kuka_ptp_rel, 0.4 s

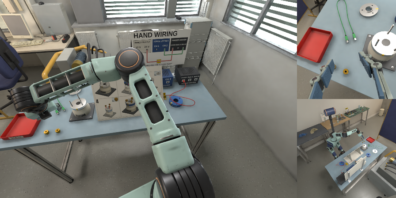R joints 5 66 78 96 75 -65 80, 583 395 151, 57 19 -80, 31 -95 0, 69. Torso joints 377. Base. Camera -6 102 667, 65 -28 -70, -40 -92 0

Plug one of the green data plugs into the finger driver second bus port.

PTP_REL {A1 -5.12, A2 6.36, A3 -3.94, A4 -16.70, A5 0.39, A6 4.21, A7 -9.76}
GRIP(69.5)
